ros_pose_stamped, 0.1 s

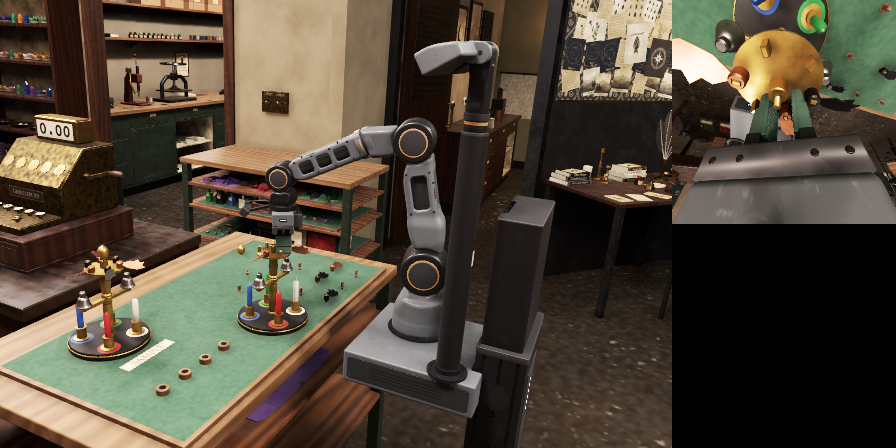R 413 84 219, -3 -1 -100, 50 -87 -1, 20. Base. Camera -301 1276 731, 41 -86 -30, -90 -44 4
pose: {position: {x: 0.4125, y: 0.0845, z: 0.2186}, orientation: {x: 0.966, y: 0.258, z: -0.017, w: 0.001}}
gripper: {position: 0.0205}
base: {forward: 0.0000, left: 0.0000, turn_left: 0.000}

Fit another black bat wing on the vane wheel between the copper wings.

pose: {position: {x: 0.4134, y: 0.0850, z: 0.2281}, orientation: {x: 0.966, y: 0.259, z: -0.017, w: 0.001}}
